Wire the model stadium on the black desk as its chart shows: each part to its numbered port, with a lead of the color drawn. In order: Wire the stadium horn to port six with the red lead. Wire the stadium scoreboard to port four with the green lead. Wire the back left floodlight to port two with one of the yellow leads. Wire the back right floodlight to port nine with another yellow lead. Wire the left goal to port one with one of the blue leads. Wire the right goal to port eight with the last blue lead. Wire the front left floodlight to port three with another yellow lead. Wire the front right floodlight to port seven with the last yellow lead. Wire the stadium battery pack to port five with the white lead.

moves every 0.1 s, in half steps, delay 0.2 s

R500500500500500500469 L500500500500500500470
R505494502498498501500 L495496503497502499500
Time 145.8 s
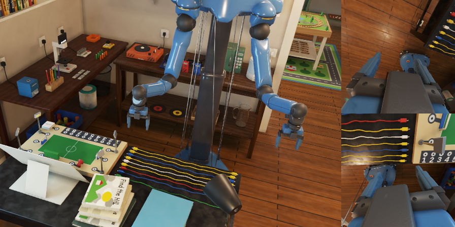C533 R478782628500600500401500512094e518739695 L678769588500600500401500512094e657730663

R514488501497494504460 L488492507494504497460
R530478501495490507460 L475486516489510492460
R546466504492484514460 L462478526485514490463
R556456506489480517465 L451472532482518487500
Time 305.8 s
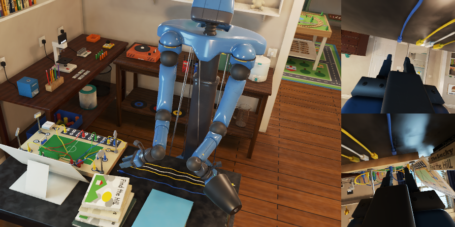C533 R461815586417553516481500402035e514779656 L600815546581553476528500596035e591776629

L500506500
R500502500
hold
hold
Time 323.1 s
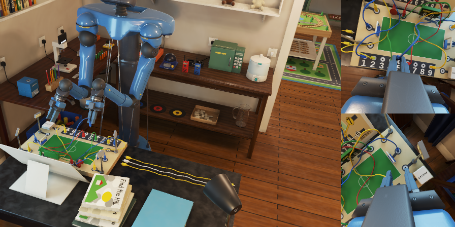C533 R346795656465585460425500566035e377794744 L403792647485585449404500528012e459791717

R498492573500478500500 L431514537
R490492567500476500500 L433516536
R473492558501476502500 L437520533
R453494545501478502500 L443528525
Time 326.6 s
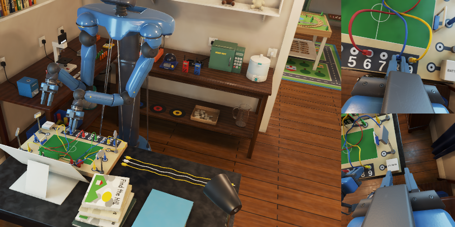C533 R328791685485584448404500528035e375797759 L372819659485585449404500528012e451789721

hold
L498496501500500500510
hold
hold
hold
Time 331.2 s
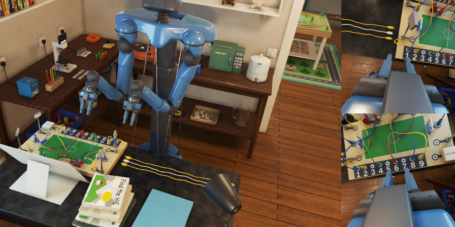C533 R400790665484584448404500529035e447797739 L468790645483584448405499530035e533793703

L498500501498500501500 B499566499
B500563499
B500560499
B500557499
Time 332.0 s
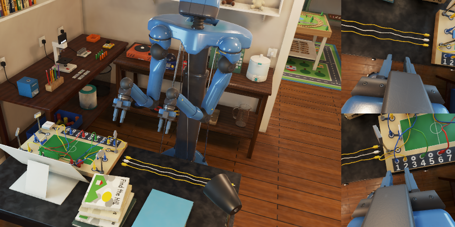C533 R450790651484584448404499529035e498797724 L518790630482583448405499530035e583793688

B500533499
B500526499
B500520500
B500513500
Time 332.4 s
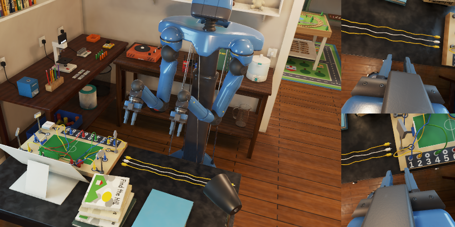C533 R464790647484584448404499530035e512797720 L532790626482583448405499531035e597793684

B500507500
hold
hold
hold
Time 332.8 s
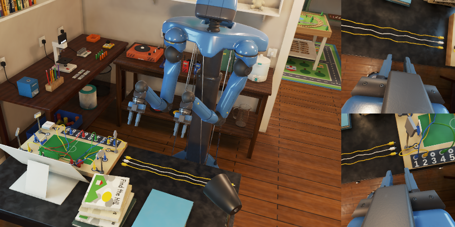C533 R468790646484584448404499530035e516797719 L536791625482583448405499530035e601793683

hold
hold
R501502496504496505500 L512502492501506496500
R499506490509490510500 L524504484501512489500
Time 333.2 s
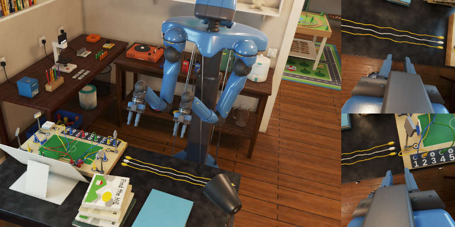C533 R468791646484584448404500529035e516797719 L535791625482583448405499530035e601793683

R497510482515482516500 L544510472503522482500
R495514476522476523500 L563514460503530476500
R496516472527472527500 L573516452499534471500
R497516470528470531500 L575516450496534468500
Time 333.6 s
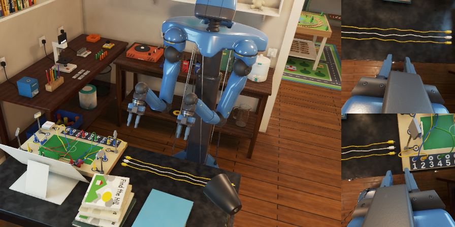C533 R467793643480587456402485516035e514796715 L544793619485586452411510545035e605794681

R496516472530472530500 L573516452495532464500
R494516475530472529500 L572516455496532459500
R494516475531472526500 L568514456497530457500
R496516474532474524500 L566514457497528457500
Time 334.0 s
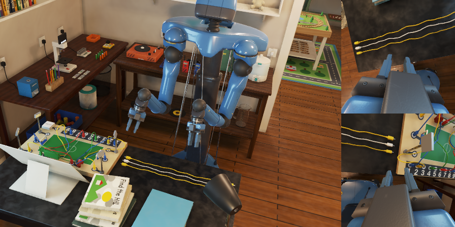C533 R466797636468590470408463489035e513795708 L561796609496588452432532565035e609794680

R496514474532476522500 L562514458500526454500
R497514476534476521500 L562512458504524453500
R495514476536476520500 L561510460506524452500
R494514475535476519500 L558512463509522453500
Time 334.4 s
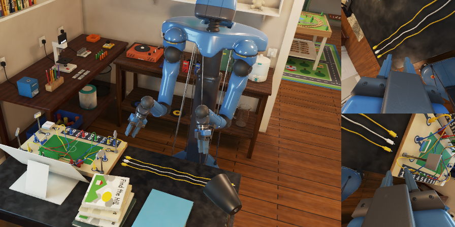C533 R465800631456589486420454461035e513793701 L575799599516586452461550577035e609794677

R496514474537476518500 L554512465511520455500
R497514476539478517500 L554510465516518455500
R497514476540480515500 L554510465518516455500
R496514474540480515500 L552510465520514456500
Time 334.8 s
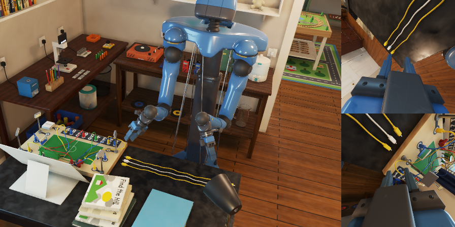C533 R464803625445584502435459435035e514790693 L588802591538581456492551586035e608793673

R494514475538480515500 L552512465523512459500
R495514476536480516500 L554512465526510461500
R502516480534476517500 L554512465528508460500
R507516483532474517500 L554510465528508460500
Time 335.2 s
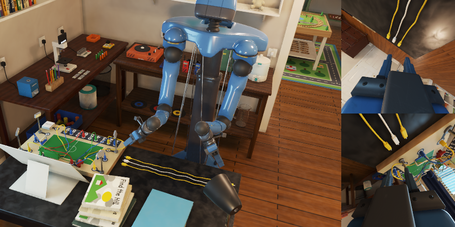C533 R463807619435574517450475417035e515786685 L599805583559573465514533593035e606790666

R514516490531474518500 L552512465526510463500
R520518492529474518500 L547518469523514466500
R524524495526478515500 L522528483516516472500
R524526497518484511500 L494534495510514478500
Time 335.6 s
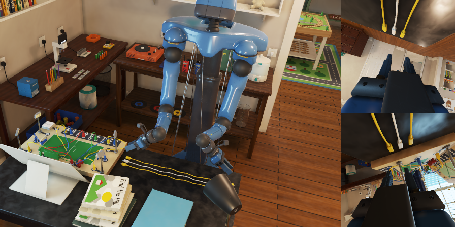C533 R465811616422559519471492405035e519786684 L611808575576560473528508596035e605787660

R518526497511490507500 L480536504505510488500
R510524499 L481534506
R504518499 L487526506
R502512499 L496514501
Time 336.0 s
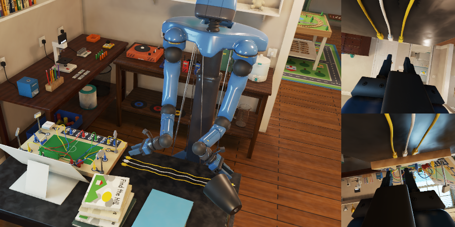C533 R469816616417553518479500402035e521787685 L608816575579553470535500594035e604788661

R500504500500500500500 L500506500
hold
R501500502
hold
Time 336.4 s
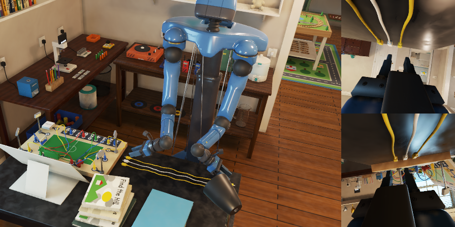C533 R470818616417553518479500402035e521787685 L608818575579553470535500594035e604788661

L500500500
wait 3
R496504501500502500496 L504504499500498500496
R490510503500504500490 L508510498500496500490
R487516504500506500500 L511516496500492500500
R485520505500506500494 L515520495500492500488
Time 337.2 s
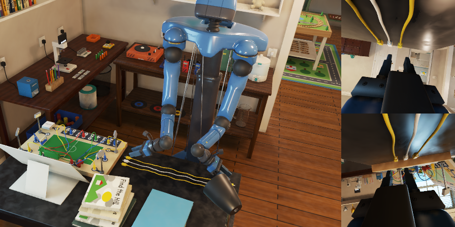C533 R469819616417553519478500403035e521787685 L608819575580553471534500594035e604787660

R487522504500506500500 L513522496500494500500
R490522503 L510524497500494500500
R492522502500502500500 L508522498
R494522502 L506522498
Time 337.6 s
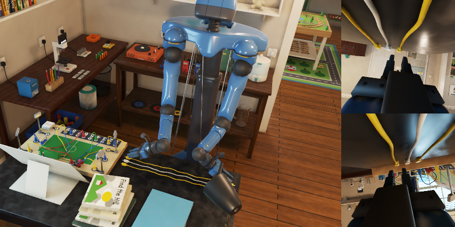C533 R466823617418553523473500404022e519786683 L611824574581553475529500596022e604786657

R496518501 L504518501
R498512501 L502512499
R500506500 L500508500
hold
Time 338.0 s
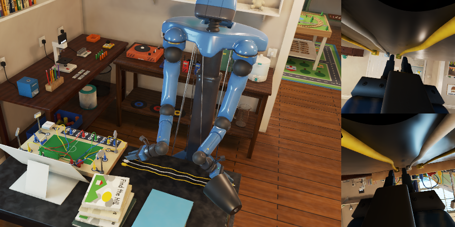C533 R465828617418553523473500404022e519785682 L612828574581553476528500596022e604786657

hold
R500502500500500500478 L500502500500500500478
hold
hold
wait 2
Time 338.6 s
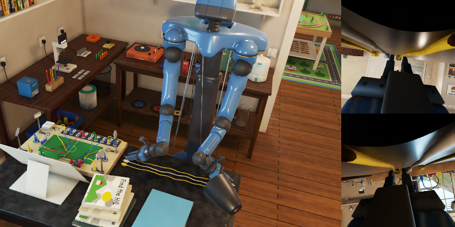C533 R465828617418552523473500404022e519785682 L612828574582553476528500596023e604786657

hold
hold
hold
R500496500 L500496500
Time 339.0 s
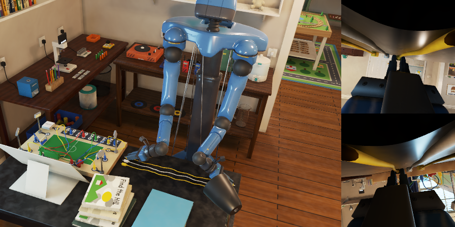C533 R465828617418553523473500404012e519785682 L612828574582553476528500596012e604786657

R500488500499500498500 L500490500
R503474503495502497500 L499476504497498505500
R507462508488504495500 L499462511493496511500
R515454516476508491500 L496452522484492522500
R522448523464514486500 L495450531478488530500
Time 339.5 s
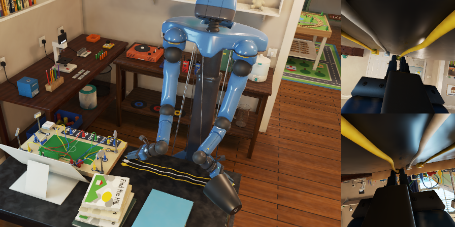C533 R465825617419555522472498404012e519787685 L612825574580555476527502596012e605787659

R525446528457518484500 L494448535473484535500
R528448529455518482500 L492448536471484540500
R528450529453518483500 L492448536471484540500
R528450529455518482500 L495448537472484540500
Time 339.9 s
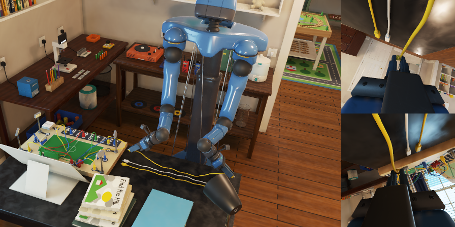C533 R470813622428568513461475411012e519791694 L611814581567568472515525596012e610791667

R526452532455518482500 L497452539472484540500
R526454536455516484500 L498456540470484539500
R526454538455516482500 L499456544470484539500
R527456540454518481500 L500454546471484540500
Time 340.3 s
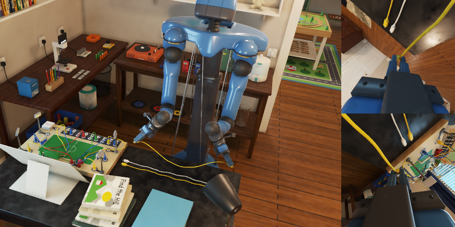C533 R476803629439579495446453431012e520794704 L610803590548579462493547588012e615794676

R527458540455518482500 L499456544472484540500
R524460537460516485500 L500460540476484537500
R518470526469512489500 L501470531484488528500
R511482515481508491500 L500480519489494518500
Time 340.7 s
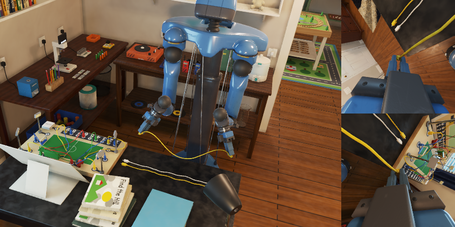C533 R482793638447581474431441457012e521796716 L609793599529581449466559574012e621796686

R504492507490504495500 L500492508494496508500
R501498502
hold
hold
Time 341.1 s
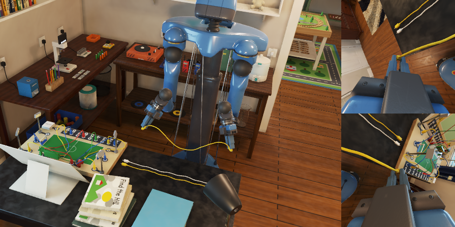C533 R485789641450580466426441469012e521797719 L609789603522580444456559567012e622797689

hold
hold
hold
hold
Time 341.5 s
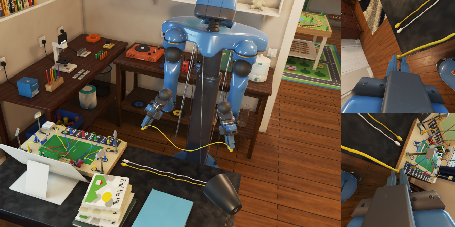C533 R485789641450580466426441469012e521797719 L609789603522580444456559567012e622797689

hold
hold
hold
hold
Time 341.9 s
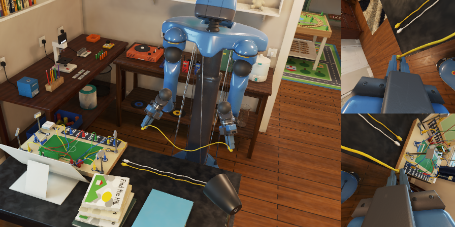C533 R485789641450580466426441469012e521797719 L609789603522580444456559567012e622797689

B500495500
B500487500
L496498501 B500479500
B500471500
B500462500
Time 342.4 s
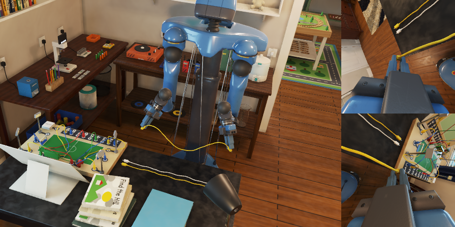C533 R482789642450580466426440469012e517797721 L607790604522580444456559567012e618797690

B500455500
B500450500
B500446500
B501443500
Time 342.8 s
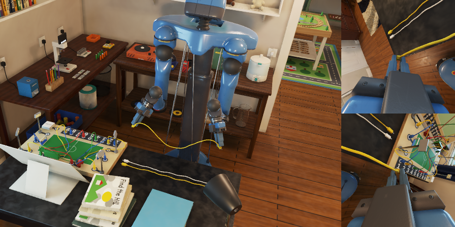C533 R465789647450580466426440469012e498797726 L589789609522580444456559567012e599797696

B501441500
B500440501
B500441501
B500443500
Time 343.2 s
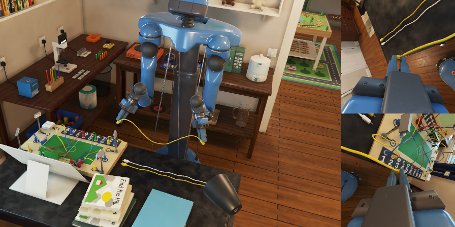C533 R440789654450580466426441469012e474797733 L565789616522580444456559567012e575797703

B500446500
B500450500
B500456500
B500463500
